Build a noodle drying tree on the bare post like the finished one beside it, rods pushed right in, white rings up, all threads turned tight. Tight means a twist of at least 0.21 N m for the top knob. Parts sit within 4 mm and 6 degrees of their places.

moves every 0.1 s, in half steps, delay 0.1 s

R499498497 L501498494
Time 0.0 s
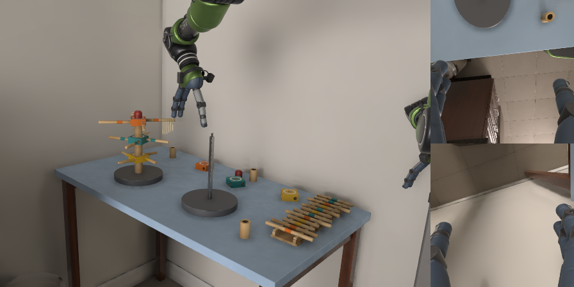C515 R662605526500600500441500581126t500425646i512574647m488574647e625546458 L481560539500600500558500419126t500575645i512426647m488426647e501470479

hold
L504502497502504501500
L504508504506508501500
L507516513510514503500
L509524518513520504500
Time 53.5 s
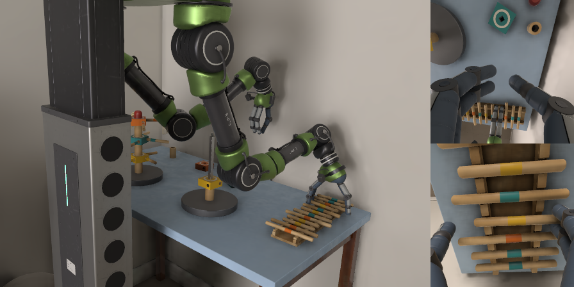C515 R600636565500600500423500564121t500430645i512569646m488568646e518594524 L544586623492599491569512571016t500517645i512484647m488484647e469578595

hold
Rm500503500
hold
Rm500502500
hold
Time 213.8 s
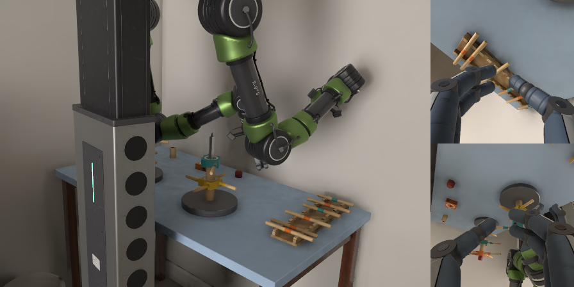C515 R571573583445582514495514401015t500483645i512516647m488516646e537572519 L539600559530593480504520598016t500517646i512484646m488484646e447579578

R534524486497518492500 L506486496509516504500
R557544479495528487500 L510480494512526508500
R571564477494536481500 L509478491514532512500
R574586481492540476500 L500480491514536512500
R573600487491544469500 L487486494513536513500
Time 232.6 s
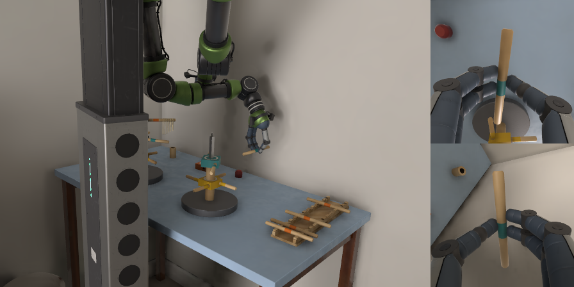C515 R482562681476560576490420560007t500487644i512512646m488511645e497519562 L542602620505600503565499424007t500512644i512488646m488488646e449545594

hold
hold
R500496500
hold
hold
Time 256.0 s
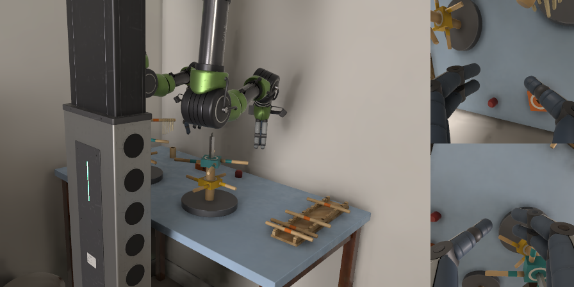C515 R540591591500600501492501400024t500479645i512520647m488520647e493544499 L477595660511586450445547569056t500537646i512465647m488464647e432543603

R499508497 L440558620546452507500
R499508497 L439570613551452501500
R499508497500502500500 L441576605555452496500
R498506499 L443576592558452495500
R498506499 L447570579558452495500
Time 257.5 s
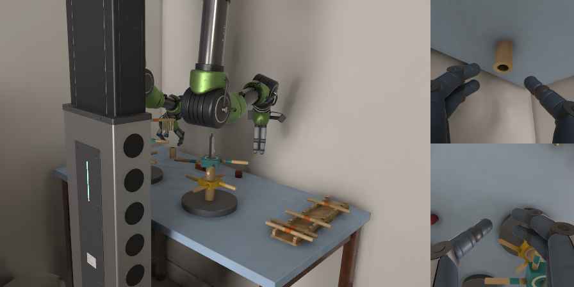C515 R540595591500600501491501400024t500479645i512520647m488520647e493544499 L451624708509585552401500516056t500537646i512465647m488464647e428543604

hold
L498512499502500501500
L501526503t500496500i500504500m500504500
L501538507t500495500i500505500m500505500
L501542512t500495500i500505500m500505500
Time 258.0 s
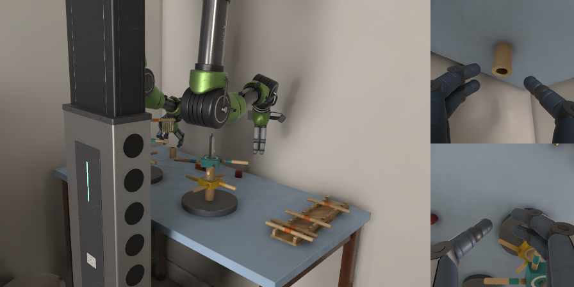C515 R540596591500600501491501400024t500479645i512520647m488520647e493544499 L451627709508585553401500516053t500535646i512466647m488465647e429543605

L501542516t500495500i500505500m500505500
L502540519t500496499m500503499
L503532517t500487497i500510498m500510498
L503522513t500496499i500503499m500503499
L501512507t500502501i500499500m500500501
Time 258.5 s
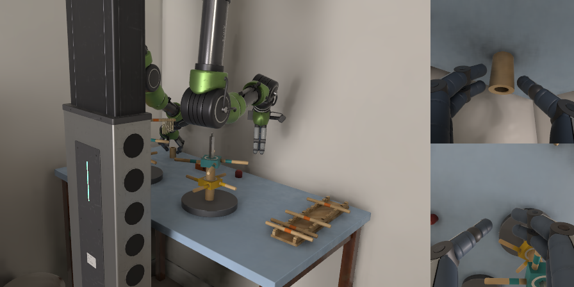C515 R540596591500600501491501400024t500479645i512520647m488520647e493544499 L451635713509585553401500516034t500525644i512475646m488474646e433540615

hold
Lt500504501
Lt500496500i500504500m500504500
Lm500505500
Lt500495500m500505500
Lt500496500i500504500m500505500
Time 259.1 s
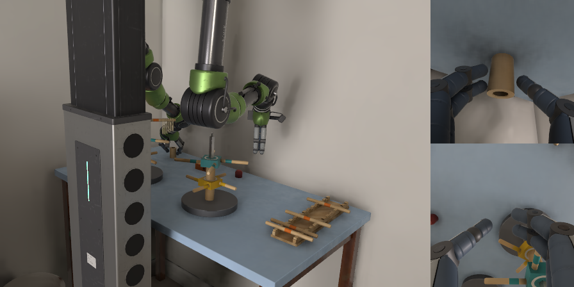C515 R540596591500600501491501400024t500479645i512520647m488520647e493544499 L451637714508585553401500516034t500526645i512475646m488475647e434539618

Lt500496499i500502500m500503499
Lt500487496i500509498m500510497
Lt500497499i500502500m500503499
Lt500491497i500507498m500508498
L499498497t500485494i500513496m500514496
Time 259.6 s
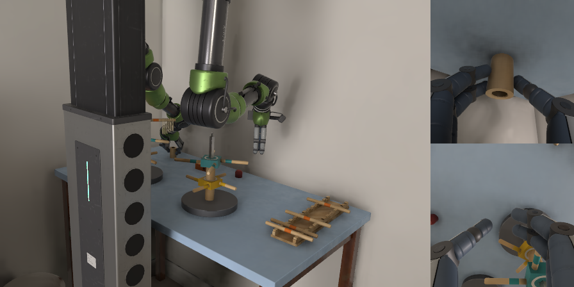C515 R540596591500600501491501400024t500479645i512520647m488520647e493544499 L451637714508585553401500516025t500520645i512478646m488479646e434539618

Lt500484494
Lt500485495m500513496
Lt500486495m500512496
Lt500487496i500511497m500511497
Lt500488496i500510497
L499494497t500489497m500510497
L498474499t500490497
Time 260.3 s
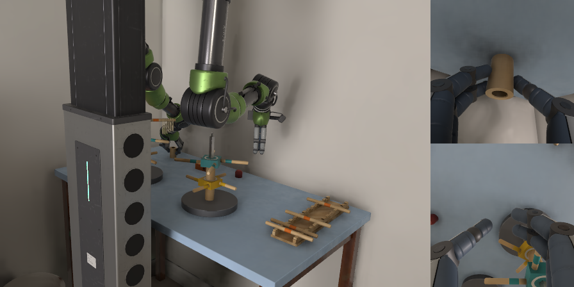C515 R540596591500600501491501400024t500479645i512520647m488520647e493544499 L451637713508585553401500516023t500520644i512479646m488480646e434539618

R499496497 L503450499i500509497m500509497
R497490496 L517420493502502501500t500491497
R496480494499500502500 L536404482502506501500i500508498m500508498
R496474494 L566404461504514502500
R497472492497500501500 L593414443506520501500t500492498i500507498
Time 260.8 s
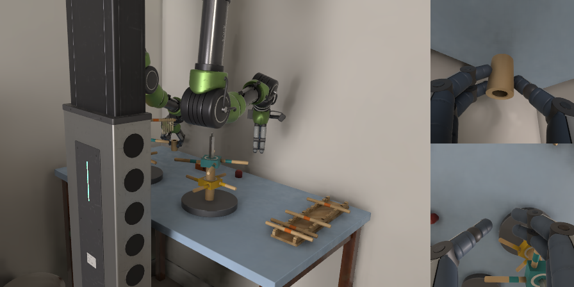C515 R540594591500600501491501400024t500479645i512520647m488520647e493544499 L454625713509584553402499517024t500520645i512479646m488480646e431542610

R498474495 L608426426506524501500
R498476495497500501500 L612434417506524501500m500507498
R498478495 L608438408504526502500t500492498
R498480495 L601442400504528502500t500493498i500506498m500506498
R497482496 L590442391503528504500t500494498
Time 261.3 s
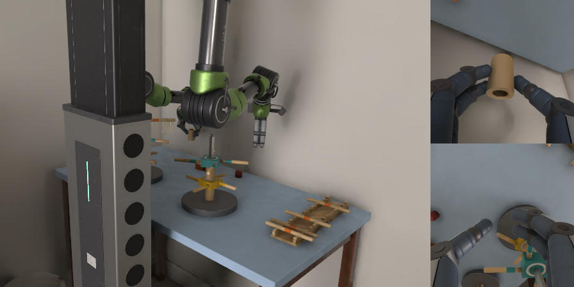C515 R539589590499600500491499400024t500479645i512520647m488520647e494544499 L476609697516583554406497533024t500521645i512479646m488480646e429544597

R497482496 L583442383503530504500i500505498m500505498
R497482496499500502500 L573442375501530503500
R497482496 L564446371500532504500
R498484499 L555446367500532504500t500492497i500506498m500506498
R498486499 L547446365498532504500t500491497i500508498m500508498
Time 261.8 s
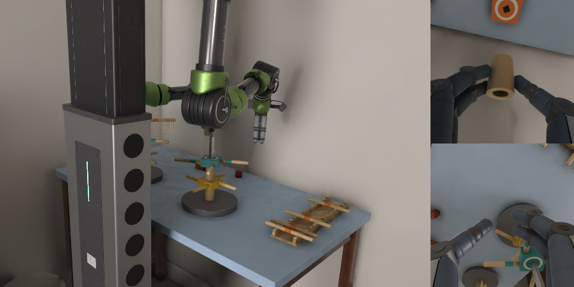C515 R539585589498600499491499400024t500479645i512520647m488520647e494545500 L494596672525582551415493553024t500521645i512479646m488480646e422545588

R498488499 L539444363499534502500t500490497
R498488499 L529444360499536502500t500489496i500509497m500509497
R498490499 L521442359499536502500
R498490499 L514438360499536502500t500490497
R500492500 L506432362498538499500
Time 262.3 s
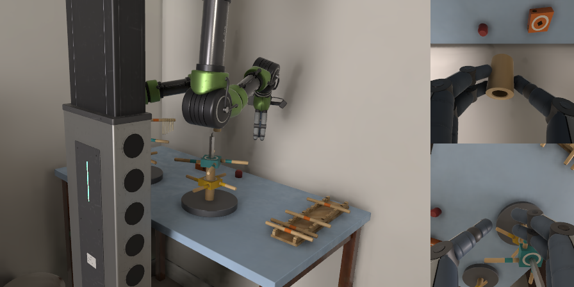C515 R539582589498600499491499400024t500479645i512520647m488520647e494545500 L503584642535583543431491572024t500520644i512479646m488480646e412545584

R500494500 L499430363498538499500
R500496500501500498500 L491432361498540499500
R499496502 L484434361496540498500
R499498502 L478440360495542497500
R499500502 L471450361492542498500
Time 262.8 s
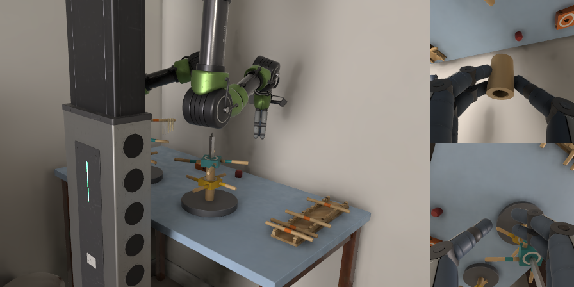C515 R539581589498600499491499400024t500479645i512520647m488520647e494545501 L503569611546583531455492589024t500520645i512479646m488480646e402544588

R501504503503500499500 L465462364491542500500
R501504503 L462472374488540501500
R501506503503500499500 L469488395490534502500
R501508503503500499500 L477500421492528503500
R501506503 L488506452
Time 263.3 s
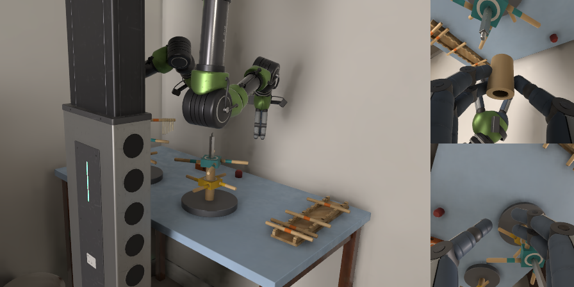C515 R540582590499600500491500400024t500479645i512520647m488520647e494545501 L496561583553584511483498598024t500520645i512479646m488480646e398542597

L494504477497508501500
hold
hold
hold
L509510500498500504500
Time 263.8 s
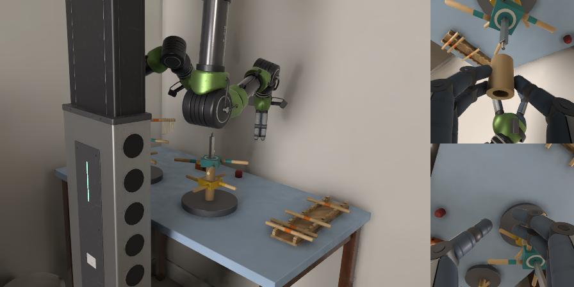C515 R540583591499600501491501400024t500479645i512520647m488520647e494545501 L495562577553585505490500599024t500520645i512479646m488480646e398542599

L521520499498500508500
L530528499498500513500
L530530499498500513500
L521530499
L509526500500500504500
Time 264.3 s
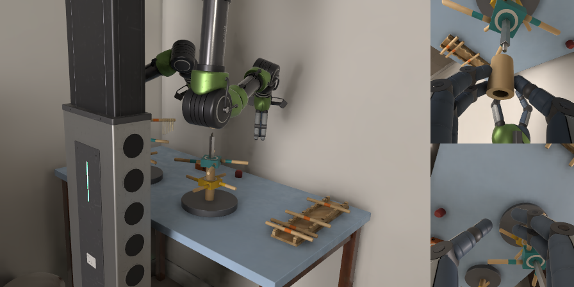C515 R540583591499600501491501400024t500479645i512520647m488520647e494545501 L499567577547588504490501599024t500520645i512479646m488480646e402543595

L500522500
L496520498
L496518498
L498518499
L498522499
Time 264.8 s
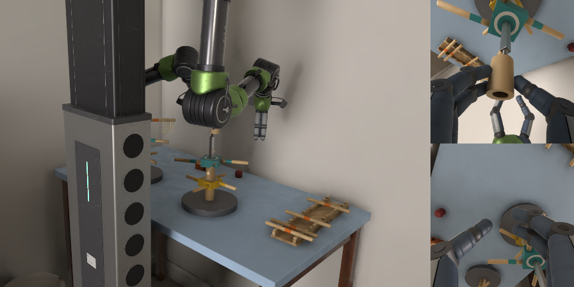C515 R540583591499600501491501400024t500479645i512520647m488520647e494545501 L500571577546589504490500599023t500520645i512480645m488480646e402543595

L498524499
L498522499
L497520501t500489496
hold
hold
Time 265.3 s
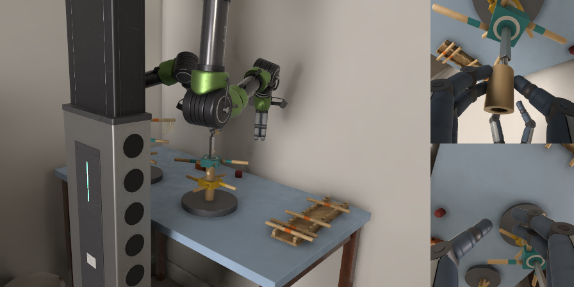C515 R540583591499600501491501400024t500479645i512520647m488520647e494545501 L500575577545589504490500599023t500520645i512480645m488480646e401543595

L498504499t500488496i500509498m500511497
Lt500487496m500512497
hold
L498500499t500488496m500512496
L498490499t500489496
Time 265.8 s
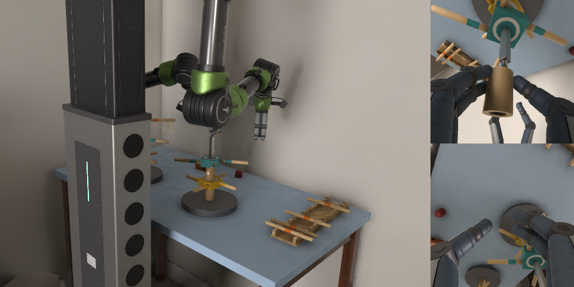C515 R540583591499600501491501400024t500479645i512520647m488520647e494545501 L500576577545589504490500599023t500520644i512480645m488479647e401543595

L498478499t500490497i500509498m500511496
L498462499i500508498
L496450498501500498500t500491497m500510497
L486446497501500494500t500491497i500507498m500509497
L474450498501500489500t500492497i500506498
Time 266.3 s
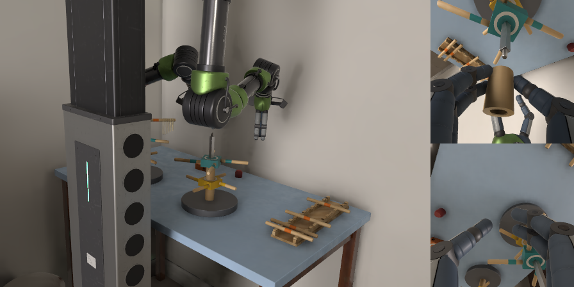C515 R540583591499600501491501400024t500479645i512520647m488520647e494545501 L500569577546589504490500599023t500520645i512480646m488480646e402543595

L470460498502500487500t500492498m500508498
L471468499502500487500
hold
L492490498
Lt500492498i500505499
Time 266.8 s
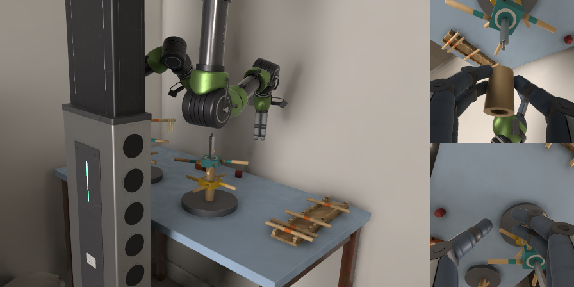C515 R540583591499600501491501400024t500479645i512520647m488520647e494545501 L495562577553585505490500600024t500521645i512480646m488480646e398542599

Lt500493498m500507498
Lt500494498i500504499
L498502499t500495498m500506498
L502512501500500504500t500495499i500503499
L506524501499500506500m500505498
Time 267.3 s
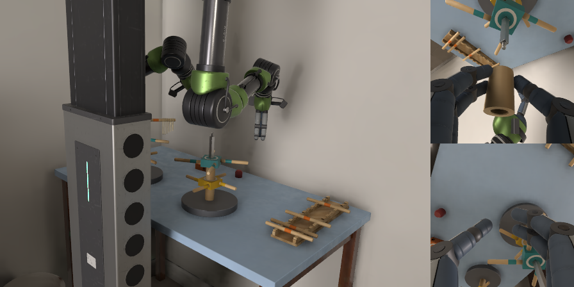C515 R540583591499600501491501400024t500479645i512520647m488520647e494545501 L495562577553585505490500600024t500521645i512480646m488480646e398542599

L511534501499500511500t500494498i500504499m500506498
L511538501498500513500t500493498
L511542501498500513500t500494498
L509540500499500511500
L504536500
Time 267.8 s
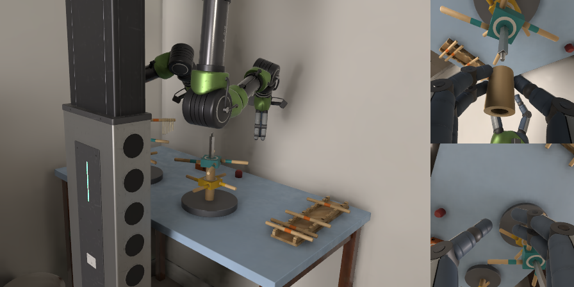C515 R540583591499600501491501400024t500479645i512520647m488520647e494545501 L497570577545589504490500600024t500521645i512480646m488480646e400543596

L501528498
L498516499
hold
hold
hold
L499500497501500503500
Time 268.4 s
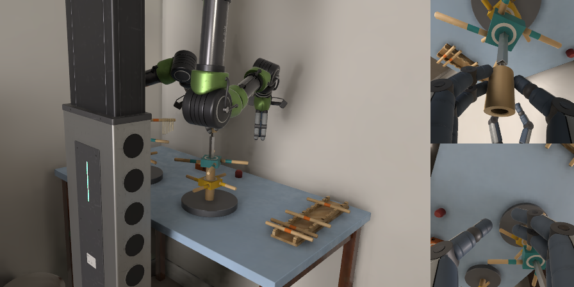C515 R540583591499600501491501400024t500479645i512520647m488520647e494545501 L497575577544590504490500600024t500521645i512480646m488480646e400543596

L499500497500500504500
L499506497500500504500
L498512499
L498516499
L498516499
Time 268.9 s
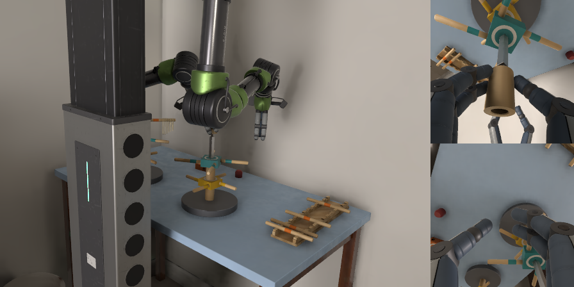C515 R540583591499600501491501400024t500479645i512520647m488520647e494545501 L497576577541591504490500600024t500521645i512480646m488480646e401543595

L498516499
L498516499
L498516499
L498516499
hold
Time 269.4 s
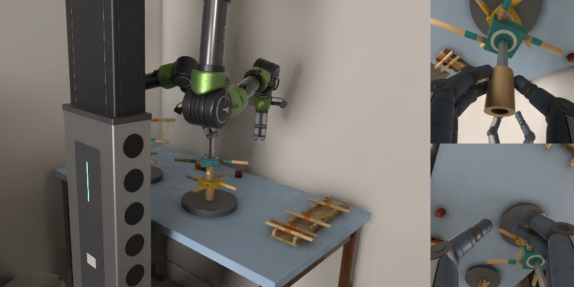C515 R540583591499600501491501400024t500479645i512520647m488520647e494545501 L497580577541591504490500600024t500521645i512480646m488480646e400543595

hold
hold
hold
L498520499
L498542499
L498568499
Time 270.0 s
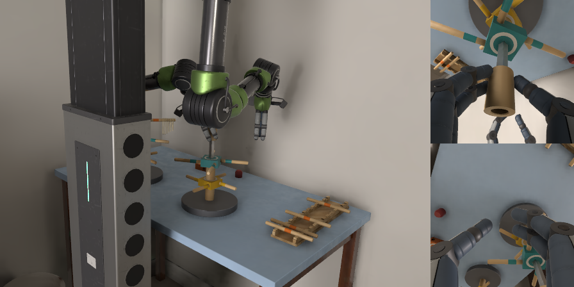C515 R540583591499600501491501400024t500479645i512520647m488520647e494545501 L497583577541591504490500600024t500521645i512480646m488480646e400543596

L498580499
L498568499
L498546499t500495499i500503499m500504499
L498522499t500498500i500501500m500501500
Lt500501500i500499500m500499500
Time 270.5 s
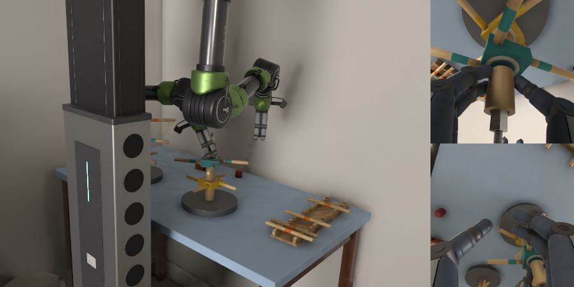C515 R540583591499600501491501400024t500479645i512520647m488520647e494545501 L497596577541591504490500600025t500521645i512480646m488480646e399543596

Lt500502500i500498500m500498500
Lt500503500i500496500m500497500
L499500497t500503500i500496500m500497500
Li500496500
hold
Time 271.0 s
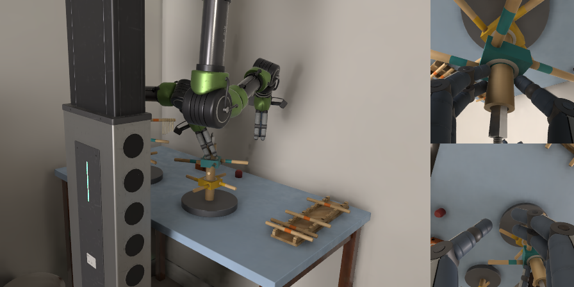C515 R540583591499600501491501400024t500479645i512520647m488520647e494545501 L497597577541591504490500600031t500525646i512477646m488476647e399543596

Lt500503500i500495501m500497500
L500494500t500508500i500488501m500492500
L500490500i500487501
L498490499t500506500m500494500
Li500498500
Li500502500
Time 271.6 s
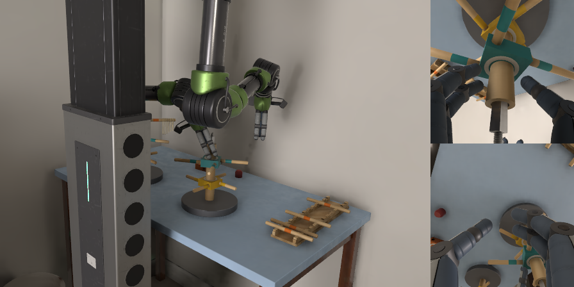C515 R540583591499600501491501400024t500479645i512520647m488520647e494545501 L497596577541591504490500600049t500533646i512465647m488468647e399543596

hold
hold
L490478497
L481454497
L479426496499498502500
L493412496497494501500t500504500i500497500m500496500
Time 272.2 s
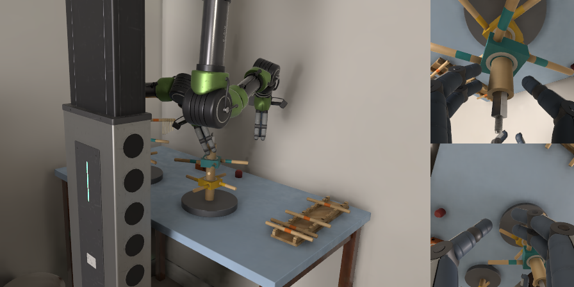C515 R540583591499600501491501400024t500479645i512520647m488520647e494545501 L496591577541591504490500600050t500534646i512466647m488467647e398542597

L538428508493484501500t500513500i500488500m500487500
L587460528487476503500t500516500i500485500m500484500
L604496561487470503500t500512500
L594522589490468502500
L552546611495468502500
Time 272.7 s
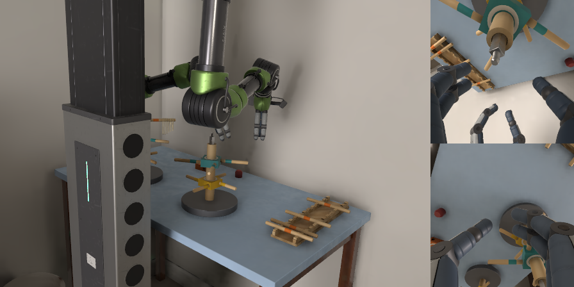C515 R540583591499600501491501400024t500479645i512520647m488520647e494545501 L508581583539592504476507597079t500549646i512453647m488452647e408545590

L515562623499468502500
L490572627504470502500
L484576626506470501500
L489578626508470502500
L496578625508472502500
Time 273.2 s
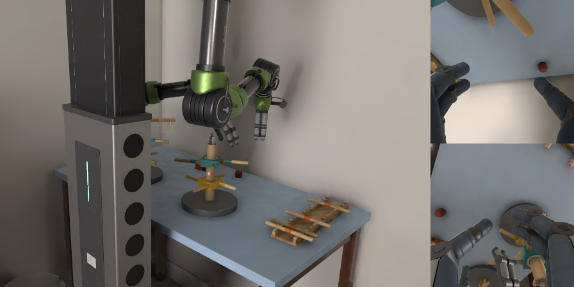C515 R540583591499600501491501400024t500479645i512520647m488520647e494545500 L512595610536593512454506589081t500550646i512451647m488451647e413545586

L506580623510472503500
L511584622510472503500
L512586620510474503500
L507586620511474501500
L489578617510476498500
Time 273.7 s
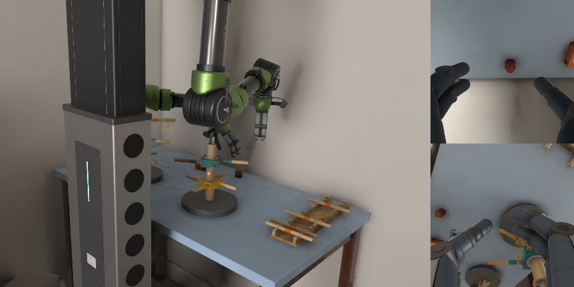C515 R540583591499600501491501400024t500479645i512520647m488520647e494545501 L514613638530592524437501577082t500550646i512451647m488451647e425545587

L465568616512476495500
L430550606511478492500
L400534593512480490500
L383518574511484487500
L381510559511486487500
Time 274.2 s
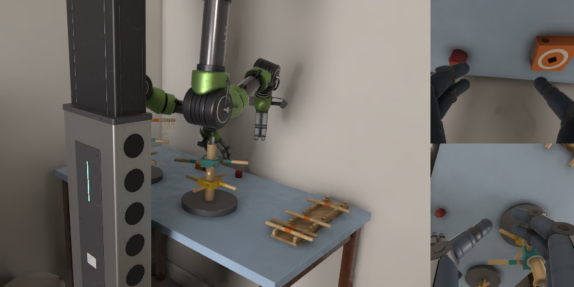C515 R540583591499600501491501400024t500479645i512520647m488520647e494545500 L502625662530589535425499566082t500550646i512451647m488451647e430545591

L403512543509490491500
L432518533507492495500
L463514520
L484508510
hold
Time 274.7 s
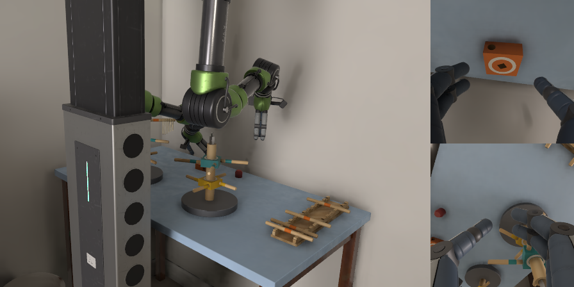C515 R540583591499600501491501400024t500479645i512520647m488520647e494545501 L486627671532585541421500561082t500550646i512451647m488451647e421545587

hold
hold
L504510502503498499500
L509524504503496499500t500496500i500504500m500504500
L515538510i500505500m500505500
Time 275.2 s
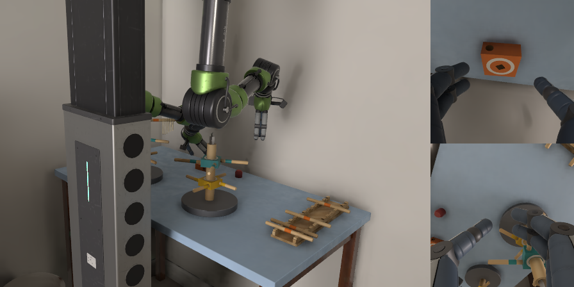C515 R540583591499600501491501400024t500479645i512520647m488520647e494545500 L486629671532585542420500560081t500550646i512451647m488451647e421545587

L516542512500496500500t500495500m500505500
L516544517
L513542518t500486499i500510500m500510500
L510532516t500495500i500504500m500504500
L508522511t500501500i500500499m500501500
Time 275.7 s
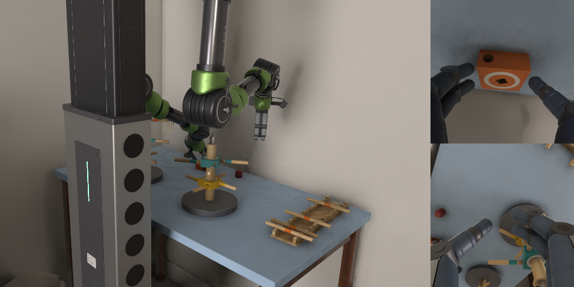C515 R540583591499600501491501400024t500479645i512520647m488520647e494545500 L490638675531585543419500558063t500539645i512460647m488460647e429545593

L504512506i500497500m500497500
Li500497500m500497500
hold
Lt500496500i500504500m500504500
Lt500495500i500505500m500505500
Lt500495500m500505500
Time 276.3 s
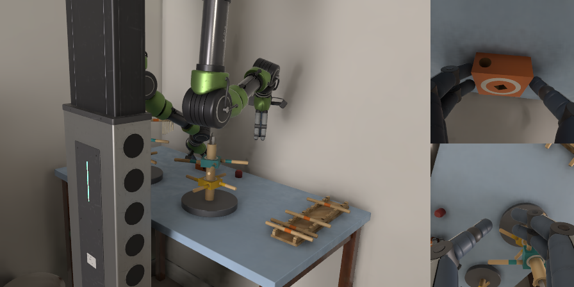C515 R540583591499600501491501400024t500479645i512520647m488520647e494545500 L490640676531585543419500558067t500543646i512459646m488458647e433544596

Lt500495500i500505500m500505500
Lt500495500i500505500m500505500
Lt500499500i500505500m500501500
Li500501500
Lt500487497i500509499m500510498
Lt500474493i500518497m500520496
Lt500466488i500526494m500527493
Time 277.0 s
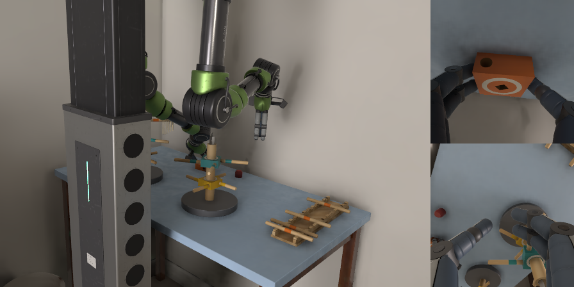C515 R540583591499600501491501400024t500479645i512520647m488520647e494545500 L490640676531585543419500558057t500537646i512463646m488463647e433544596

Lt500469489
Lt500469489i500528493m500529492
Lm500529493
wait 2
L498476499
L499448497
R497496496 L504414487503502499500
